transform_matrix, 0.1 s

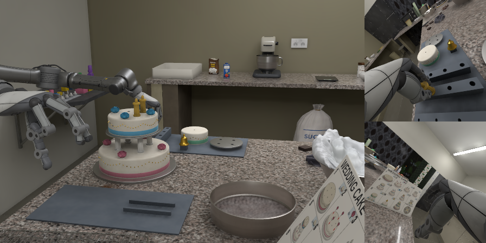R 686 -562 322, 49 -29 -82, 71 -41 57, 89, tips 10 -2 134, 26 103 135, 7 104 135, -11 44 71. L 790 475 79, 0 0 -100, -100 -7 0, 10, tips 16 -35 134, 26 -61 136, 7 -63 135, -11 -44 68. Base. Camera 874 -1222 547, 3 96 -26, 100 -4 -1
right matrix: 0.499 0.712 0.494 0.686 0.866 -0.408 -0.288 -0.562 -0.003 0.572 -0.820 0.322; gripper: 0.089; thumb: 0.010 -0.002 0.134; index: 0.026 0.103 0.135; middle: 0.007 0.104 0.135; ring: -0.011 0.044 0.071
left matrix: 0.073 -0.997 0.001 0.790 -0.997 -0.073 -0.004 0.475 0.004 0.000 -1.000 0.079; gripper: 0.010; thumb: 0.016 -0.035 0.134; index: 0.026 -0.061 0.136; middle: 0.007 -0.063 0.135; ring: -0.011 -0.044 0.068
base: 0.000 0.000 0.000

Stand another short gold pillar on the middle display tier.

right matrix: 0.499 0.712 0.494 0.686 0.866 -0.408 -0.288 -0.562 -0.003 0.572 -0.821 0.322; thumb: 0.010 -0.001 0.134
left matrix: 0.073 -0.997 0.001 0.790 -0.997 -0.073 -0.005 0.476 0.005 0.000 -1.000 0.079; gripper: 0.000; thumb: 0.018 -0.049 0.130; index: 0.025 -0.053 0.133; middle: 0.007 -0.057 0.133; ring: -0.011 -0.044 0.066
